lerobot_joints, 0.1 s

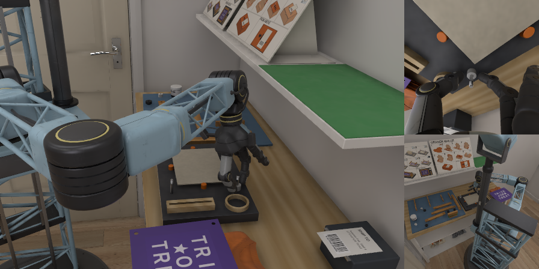R joints -2 86 92 115 -98 92 7, 442 509 55, 20 6 -98, -33 94 0, 31, tips 0 -29 176, 30 120 161, 0 25 178, -30 123 158. Torso joints 469. Base. Camera 1039 -95 621, -70 55 -45, 60 80 4
{"j1.pos": -2.0, "j2.pos": 86.1, "j3.pos": 91.6, "j4.pos": 114.6, "j5.pos": -97.5, "j6.pos": 91.6, "j7.pos": 7.1, "grip.pos": 20, "thumb_x.pos": 0.0, "thumb_y.pos": -29.3, "thumb_z.pos": 175.6, "index_x.pos": 30.3, "index_y.pos": 119.9, "index_z.pos": 161.3, "middle_x.pos": 0.0, "middle_y.pos": 24.8, "middle_z.pos": 178.3, "ring_x.pos": -30.3, "ring_y.pos": 123.4, "ring_z.pos": 158.1, "t1.pos": 468.9, "forward.pos": 0.0, "left.pos": 0.0, "turn_left.pos": 0.0}

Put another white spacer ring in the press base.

{"j1.pos": -2.0, "j2.pos": 86.0, "j3.pos": 91.7, "j4.pos": 114.6, "j5.pos": -97.4, "j6.pos": 91.6, "j7.pos": 7.1, "grip.pos": 20, "thumb_x.pos": 0.0, "thumb_y.pos": -28.8, "thumb_z.pos": 175.6, "index_x.pos": 30.3, "index_y.pos": 125.0, "index_z.pos": 156.4, "middle_x.pos": 0.0, "middle_y.pos": 25.1, "middle_z.pos": 178.2, "ring_x.pos": -30.3, "ring_y.pos": 125.4, "ring_z.pos": 156.2, "t1.pos": 469.0, "forward.pos": 0.0, "left.pos": 0.0, "turn_left.pos": 0.0}
